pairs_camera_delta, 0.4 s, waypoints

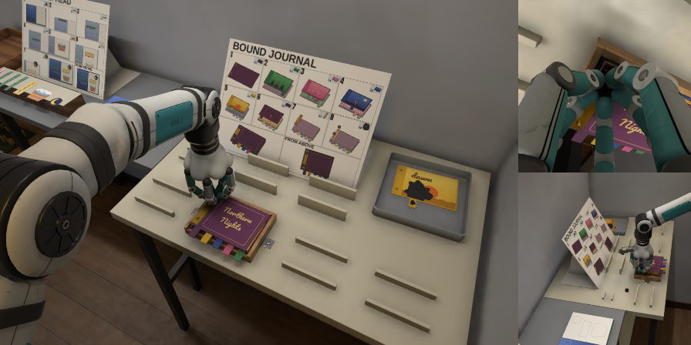R -106 49 862, 4 70 72, 57 57 -59, 13, tips 0 -14 146, 14 -5 145, 9 12 146, -9 12 146, -14 -5 146. Base. Camera 703, -3 -69 -72

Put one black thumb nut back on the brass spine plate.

position x=+1 y=+1 z=+1 rotation rx=+1.6 ry=+25.5 rz=+26.4 grip=-13 thumb thumb_x=+0 thumb_y=+5 thumb_z=-2 index index_x=-8 index_y=+3 index_z=-4 middle middle_x=-6 middle_y=-6 middle_z=-5 ring ring_x=+4 ring_y=-5 ring_z=-4 little little_x=+8 little_y=+3 little_z=-4 | base forward=+0 left=+0 turn_left=+0.0
